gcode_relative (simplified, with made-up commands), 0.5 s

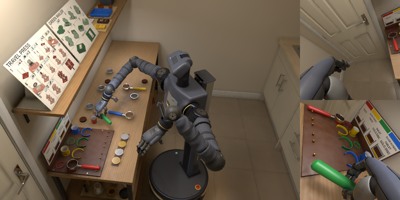R 525 -339 100, 0 0 -100, 95 32 0, 21, tips 15 27 124, 24 62 126, 6 63 125, -10 43 56, -22 42 51. L 420 350 485, 0 0 -100, -100 0 0, 96, tips 15 12 123, 21 -106 124, 4 -106 125, -13 -107 122, -28 -104 102. Base. Camera 709 1037 1440, -29 -69 -66, -92 40 -1

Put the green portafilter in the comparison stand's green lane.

T1 G91 G1 X76.1 Y106.6 Z-3.6 A-0.1 B0.0 C25.1 S5.9
